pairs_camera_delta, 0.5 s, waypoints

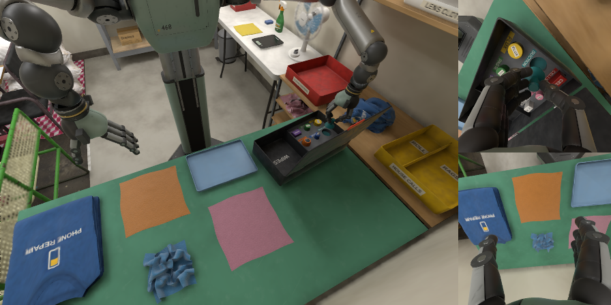R -340 -2 576, 0 59 81, 93 -29 21, 126, tips 0 -75 145, 23 74 147, 0 74 147, -23 74 147. L 485 -158 955, -8 59 80, 89 41 -21, 15, tips 0 16 145, 23 -12 146, 0 -17 147, -23 -12 146. Base. Camera 820, 0 -59 -81

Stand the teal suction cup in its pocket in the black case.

R: position x=-1 y=+0 z=+0 rotation rx=+0.1 ry=-0.1 rz=+0.2 | L: position x=+8 y=+19 z=+29 rotation rx=+0.0 ry=+0.3 rz=-0.2 grip=-15 thumb thumb_x=+0 thumb_y=-2 thumb_z=-1 index index_x=+0 index_y=+0 index_z=+0 middle middle_x=+0 middle_y=+4 middle_z=-2 ring ring_x=+0 ring_y=-1 ring_z=+0 | base forward=+0 left=+0 turn_left=+0.0
